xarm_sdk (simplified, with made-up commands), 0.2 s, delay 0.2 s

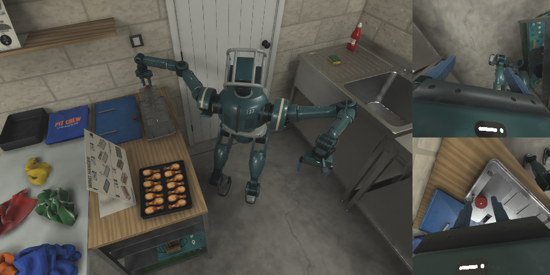R -138 -747 988, 0 1 -100, 6 100 1, 44. L 351 410 1027, 0 0 -100, 0 -100 0, 110. Base. Camera 1111 195 1998, -63 -26 -73, -32 95 -6
right.set_servo_cartesian([-138.5, -747.2, 988.1, 179.7, 0.2, 176.8])
right.set_gripper_position(339)
left.set_servo_cartesian([351.4, 410.5, 1026.5, 180.0, 0.0, 0.0])
left.set_gripper_position(850)
base.move(0.0, 0.0, 0.0)

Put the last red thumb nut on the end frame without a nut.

right.set_servo_cartesian([-110.8, -751.2, 1033.2, 179.7, 0.3, 188.1])
right.set_gripper_position(362)
left.set_servo_cartesian([351.4, 410.6, 1026.4, 180.0, 0.0, 0.0])
base.move(-0.1, -0.2, 0.0)
